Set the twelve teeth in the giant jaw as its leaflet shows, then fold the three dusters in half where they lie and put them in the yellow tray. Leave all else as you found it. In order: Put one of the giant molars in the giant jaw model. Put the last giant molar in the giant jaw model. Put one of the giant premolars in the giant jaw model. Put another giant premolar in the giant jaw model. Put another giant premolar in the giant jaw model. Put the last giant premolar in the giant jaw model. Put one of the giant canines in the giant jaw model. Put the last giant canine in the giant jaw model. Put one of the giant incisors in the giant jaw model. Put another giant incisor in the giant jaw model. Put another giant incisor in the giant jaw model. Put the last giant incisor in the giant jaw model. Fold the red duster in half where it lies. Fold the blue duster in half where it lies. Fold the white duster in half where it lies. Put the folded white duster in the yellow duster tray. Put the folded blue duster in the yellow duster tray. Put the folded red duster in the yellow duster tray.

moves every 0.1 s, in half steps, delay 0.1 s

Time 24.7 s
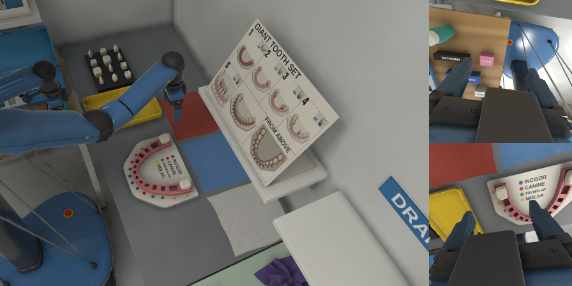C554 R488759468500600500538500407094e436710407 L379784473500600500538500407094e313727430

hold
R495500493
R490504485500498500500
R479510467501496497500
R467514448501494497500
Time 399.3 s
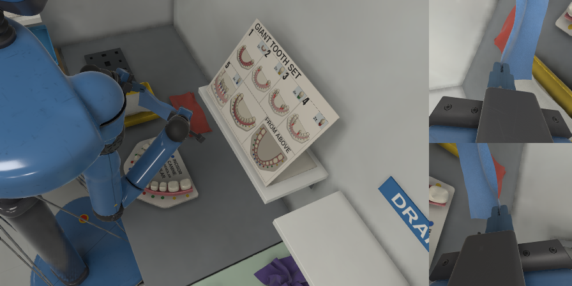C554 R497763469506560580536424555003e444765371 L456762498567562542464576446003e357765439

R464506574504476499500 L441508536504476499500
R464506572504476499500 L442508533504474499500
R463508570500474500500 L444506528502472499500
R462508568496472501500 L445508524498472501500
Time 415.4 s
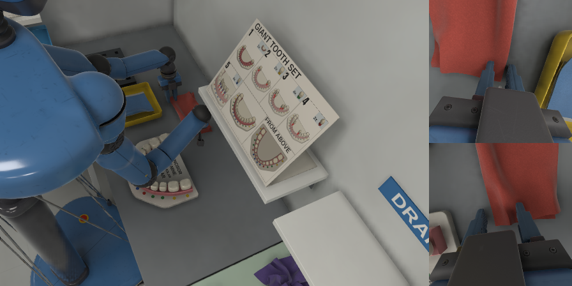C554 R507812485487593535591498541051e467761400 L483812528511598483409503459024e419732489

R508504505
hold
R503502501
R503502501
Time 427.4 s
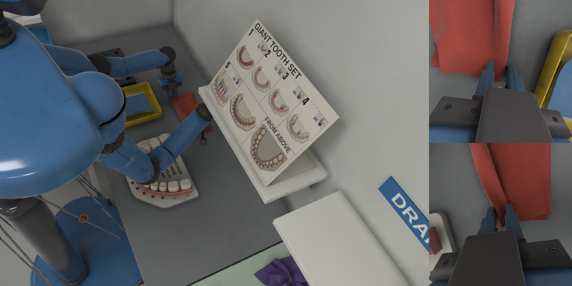C554 R510811486486593535591498541019e469760402 L483812528511598482409502459023e419731489

hold
hold
hold
R504500500500500500518
R508500503
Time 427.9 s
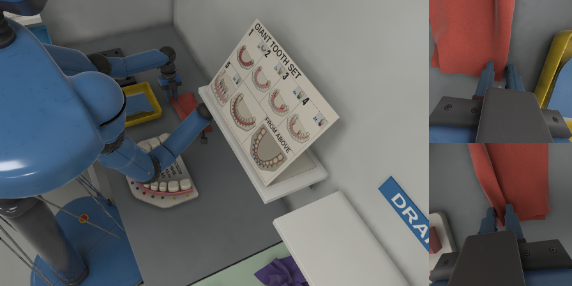C554 R510810486486593535591498541019e470759403 L483812528511598482409502459024e419731489

R508500503
R505500502
hold
hold
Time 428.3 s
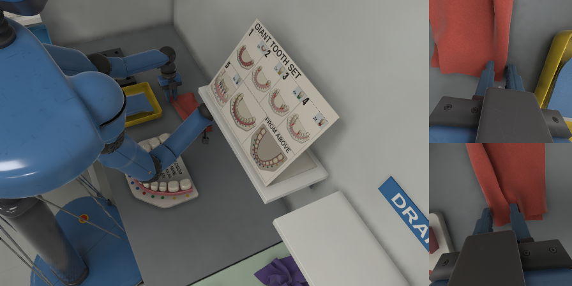C554 R512810487486593535591498541037e471759403 L483812528510598482409502459023e419731489

hold
R500500500503500492500
R500498500507500484500
R498496501509500479500
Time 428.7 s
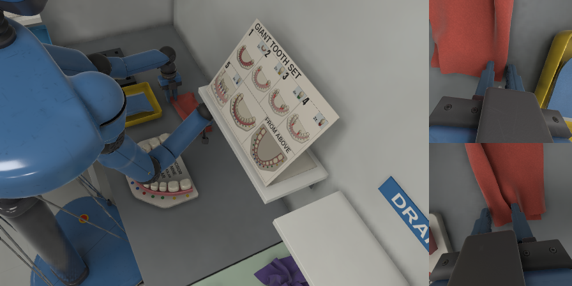C554 R512810487490593537591494541037e470759403 L483812528510598482409502459023e419731489

R497496499510500475500
R496498500511500474500
R496498500511500474500
R497496499510500477500
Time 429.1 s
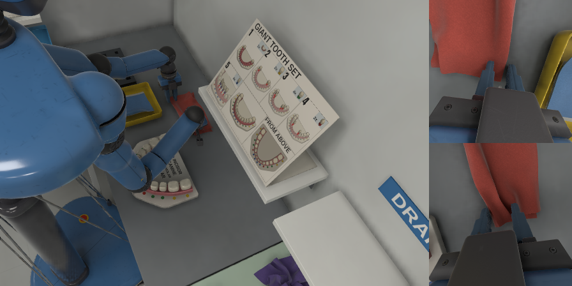C554 R511809487507590544588474540037e463762396 L483812528511598482409502459024e419731489

R497496499509500479500
R497498499506500489500
R498500501503500497500
hold
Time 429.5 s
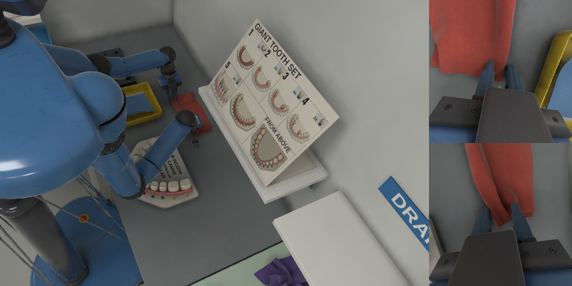C554 R510809486517585549584461538037e458764390 L483812528511598482409502459024e419731489

hold
R502504499496500506497
R502506499494500513500
R502506499493500516500
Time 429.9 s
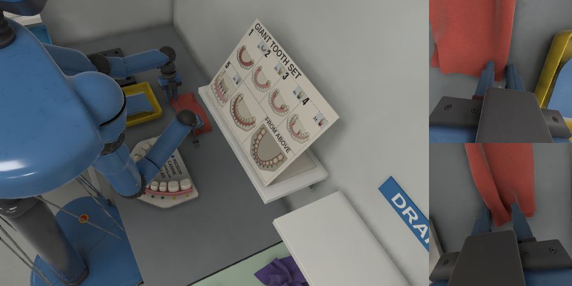C554 R511809486515587548585464538037e459764391 L483812528511598482409502459024e419731489

R500504500493500516500
R498504501492500518497
R498504501492500518500 L502502499
R499504498492500514497 L503502501
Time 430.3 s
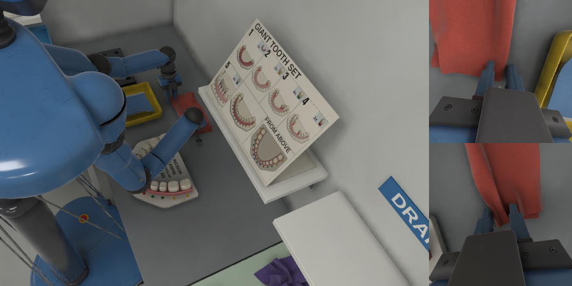C554 R510810486503590543589478540031e463763395 L483812528511598482409502459024e419731489

R499502498494500511500 L503502501
R497502499495500510497 L504502500
R498502501498500507500 L505502502
R498502501498500505497 L505502502
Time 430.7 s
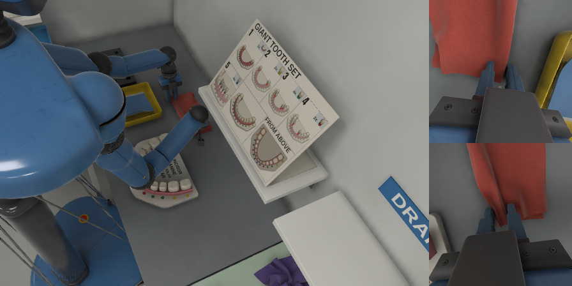C554 R510811486496592539590487541025e466761398 L484812528510598482409502459023e420730490

R498502501498500505500 L505502502
R497500499498500505497
R497500499 L503502501
R497500499499500503497 L504502500
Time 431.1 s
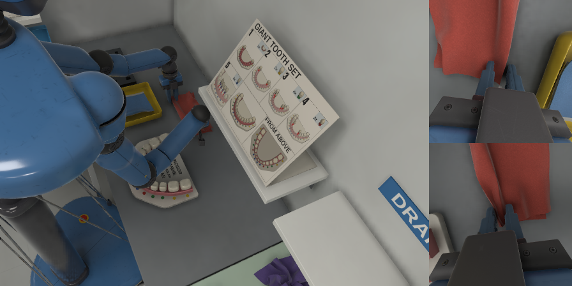C554 R509811486492592538591491541019e467761399 L484812529510598482409502459023e421728491

R497502499499500503500
R500502500499500503500
hold
hold
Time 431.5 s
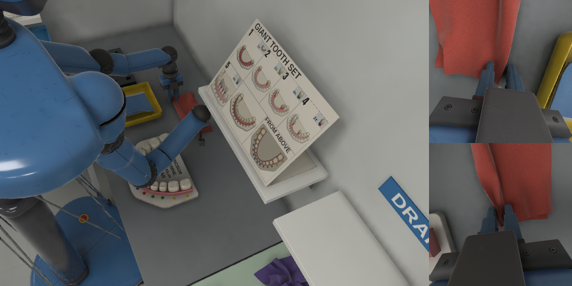C554 R509811486491592537591493541016e467761400 L485812529510598482409502459023e422727491

hold
R500500500498500501497 L503502501501500497497
hold
R498502501 L504502500503500497500
R497502499501500502500 L504502500502500495497
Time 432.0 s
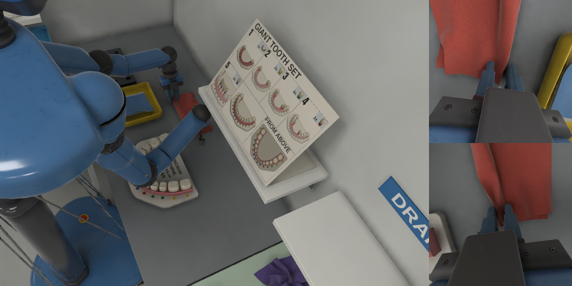C554 R509811486491593536591493541016e467761400 L485812529511598482409503459020e421728491

R497500497499500503497 L503502501
R495502498499500503500 L503500501501500497497
R496502500499500503497 L505500502501500497500
R497500499499500503500 L504502500501500497497
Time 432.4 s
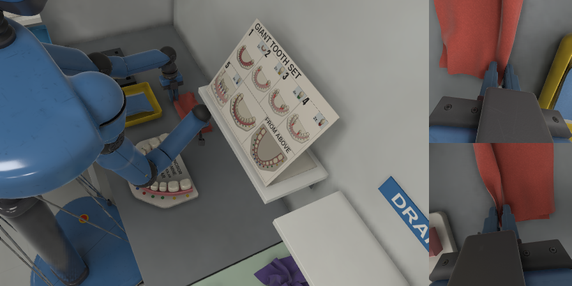C554 R508811485490593536591494541011e467761400 L486812529514598484409506459014e420731489

R497502499499500503497
R497502499499500503500 L500500500500500500497
hold
L497502499500500500497
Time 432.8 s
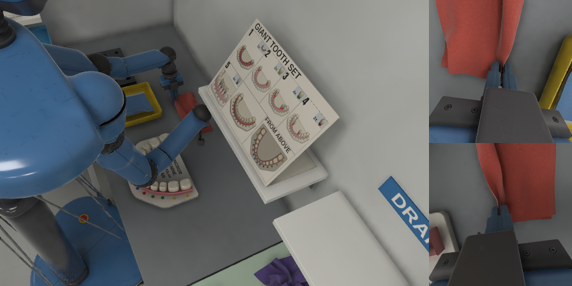C554 R508811485488593536591496541003e467761400 L486812529515598485409507459008e419731489

hold
R498502501500500500507 L497500499
hold
L497500499
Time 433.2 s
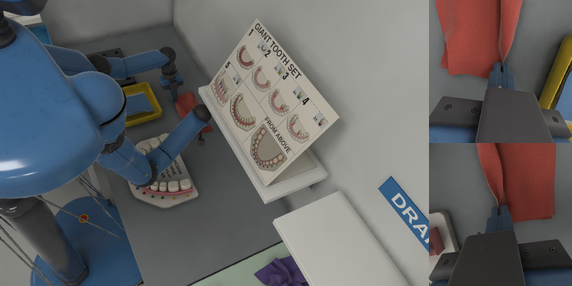C554 R508811485488593536591496541003e467761400 L486812529515598485409508459003e419732489

L497500499
hold
hold
R500498500502502495500 L498496501499502498500
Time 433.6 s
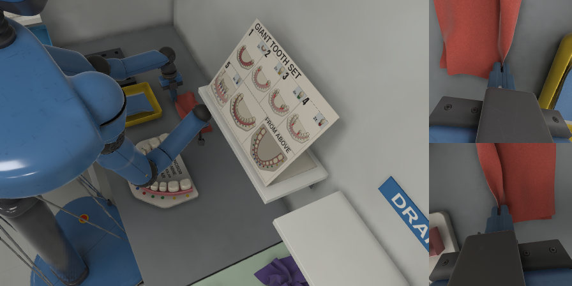C554 R508811485488593535591496541004e467761400 L486812529515598485409508459003e418733488

R500494500505504490500 L498490501500502496500
R500486500509502484500 L500480500506502487500
R500480500510500477500 L502472499509500479500
R497474499510500475500 L502466499510500477500
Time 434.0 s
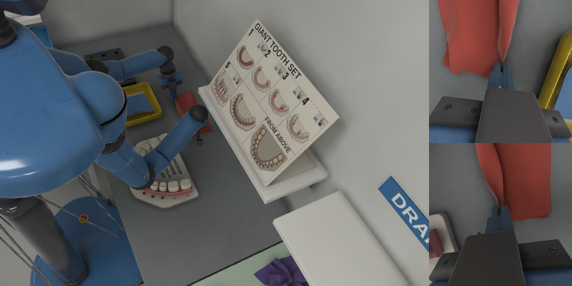C554 R508810485495592539591488539004e464762397 L486810529520597486409513460003e415738486

R497472499510500475500 L503460501511500474500
R497470499511500474500 L503458501511500474500
R496466500512500476500 L503458501510500475500
R495462498510500477500 L503456501510500475500
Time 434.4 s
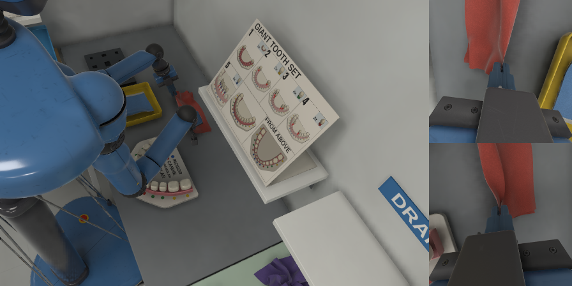C554 R507804485513588546587467538004e458764390 L486802529537593494413533462003e405748479

R492458497510500477500 L500452500510500477500
R490454495510500477500 L497450499510500477500
R488450496510500477500 L495448498508500477500
R489450498509498479500 L493450498509500479500
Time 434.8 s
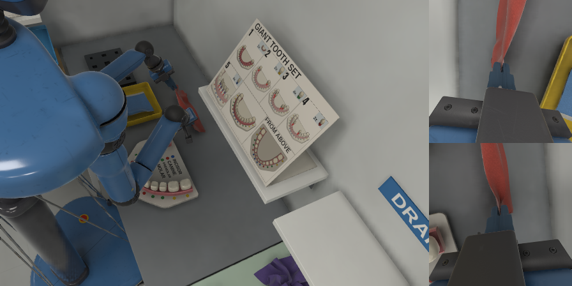C554 R506795484528580553579449534004e454765384 L486791529554584502421551466003e397754474

R490454497508498482500 L490452497507498480500
R487458501507494484500 L480458497506494483500
R484462504507492484500 L474464499508492486500
R487472505505494490500 L478474498505494490500
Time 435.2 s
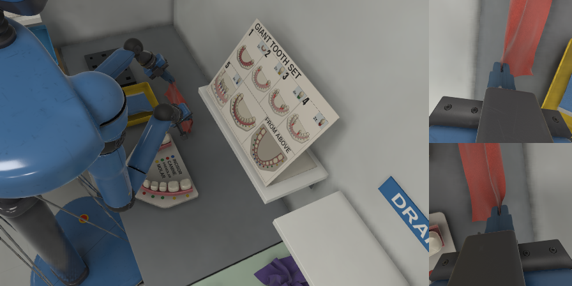C554 R503784484538572559570437532004e451765379 L483780529566575508430564468003e391758469

R491484504502494495500 L484484498502496495500
L492492501501496497500
hold
hold
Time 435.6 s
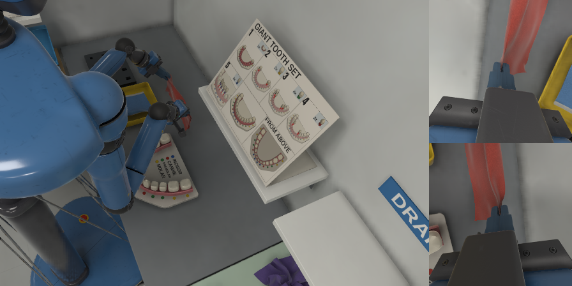C554 R501780485539568562565432534004e451765378 L479776528569571513435569467003e387759466

hold
hold
hold
hold
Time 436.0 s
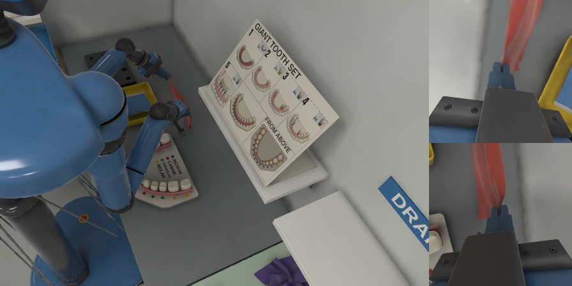C554 R501780485539568562565432534004e451765378 L479776529569571513435568466003e387759466

hold
hold
hold
hold
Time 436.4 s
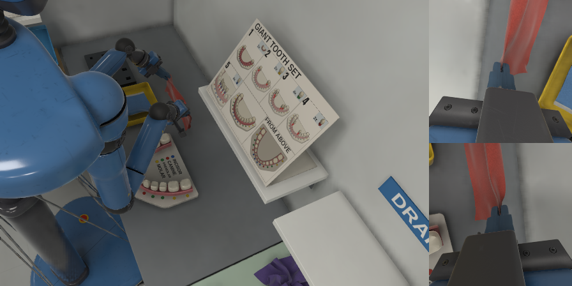C554 R501780485539568562565432534004e451765378 L479776529569571513435568466003e387759466

hold
hold
hold
hold
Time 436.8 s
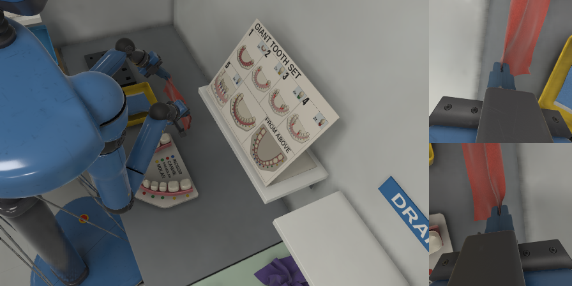C554 R501780485539568562565432534004e451765378 L479776529569571513435568466003e387759466

hold
hold
hold
hold
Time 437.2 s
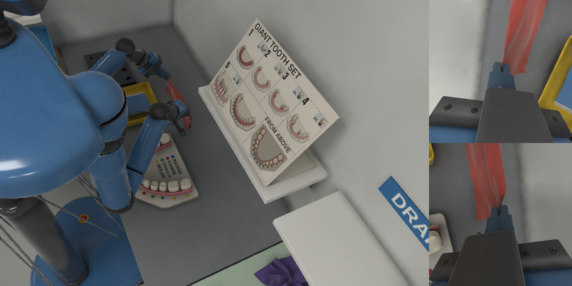C554 R501780485539568562565432534004e451765378 L479776529569571513435568466003e387759466

hold
hold
hold
hold
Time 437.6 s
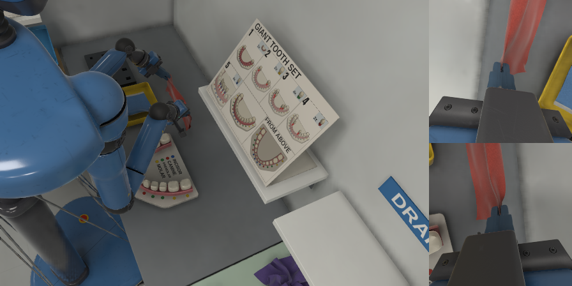C554 R501780485539568562565432534004e451765378 L479776529569571513435568466003e387759466

R496496501502496499500 L491496499500498500500
R493492505502492499500 L482494498500492500500
R490486508500486500500 L466488496500484500500
R484482515500478500500 L453484495500478500500
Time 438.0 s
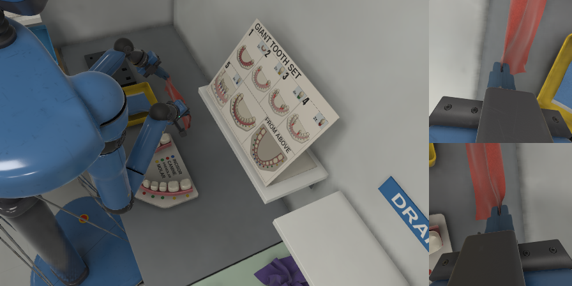C554 R500779485537568564564432535004e451765377 L477776529568571515436568465003e386760465

R481484518500474500500 L446484493500476500500
R480488521500472500500 L443488492500474500500
R479490523500472500500 L443492492500470500500
R479494523500470500500 L443494490500470500500
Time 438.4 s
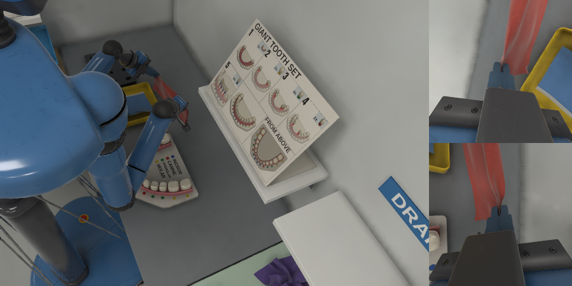C554 R496776489525568569556432547004e452765380 L466772527565571527444568454003e378763458

R477496524500468500500 L442494488500470500500
R474494527500468500500 L441496486500468500500
R473494530498468501500 L441496486498468501500
R472494532498468501500 L443496486498468501500
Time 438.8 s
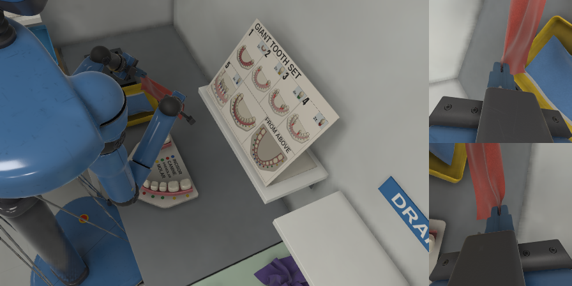C554 R491775495508568573544432559004e454765385 L453771524556571542457568441003e370765448

R470498533498466501500 L443498486500466500500
R468498534499466503500 L444500483498466501500
R466498535499468503500 L445498485498468501500
R463498536498468501500 L447498484498468501500
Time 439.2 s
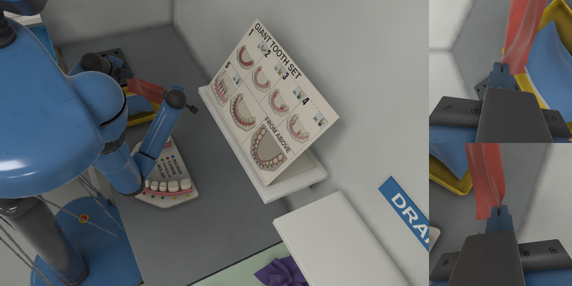C554 R484774502488569572528433569004e458763394 L440771521544572554473568431003e362765441

R459500537498466501500 L447500486498466501500
R458500540498466501500 L447502486496466501500
R457500543497468499500 L447502486496466501500
R454500542496468500500 L450504487496468501500
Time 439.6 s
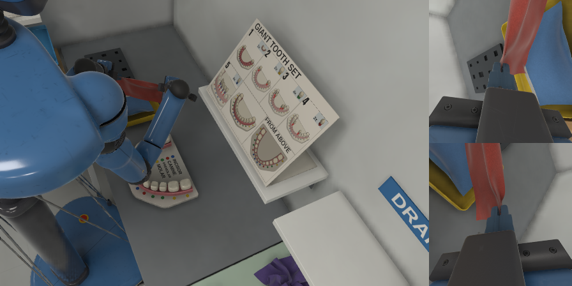C554 R475774511470570565509434575004e462760404 L428770517529573562492566425003e356764436

R449502541496468500500 L453504488496468500500
R449502541496468501500 L453504488496468500500
R451502539496470501500 L455502490496470501500
R452502536497472499500 L460504492498472501500
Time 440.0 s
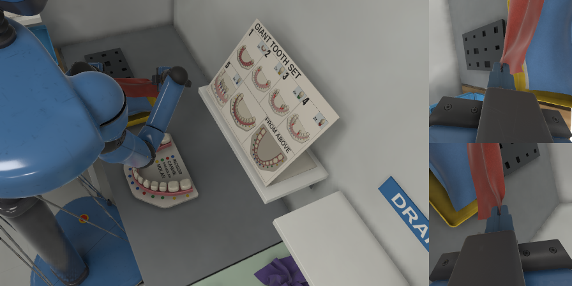C554 R464775520455571554490436577004e465755417 L417771515513575565511564424003e352764434

R453502533499474498500 L463504493497474499500
R455504533499476498500 L463504493497476499500
R456504530497480499500 L466506494498478501500
R459504527498482501500 L471506496498482501500
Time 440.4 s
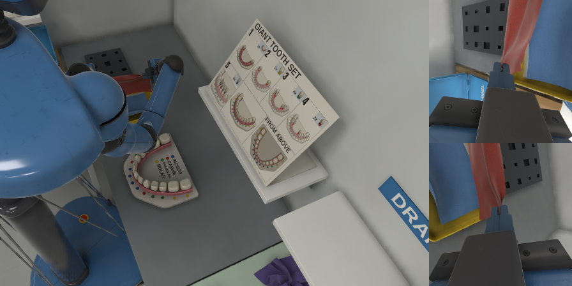C554 R454776528446573542474438574004e465749428 L408772513500576565526562426003e350763433

R469504519500486500500 L478504498500486500500
R481502512500492500500 L487502499500490500500
L495500498
hold
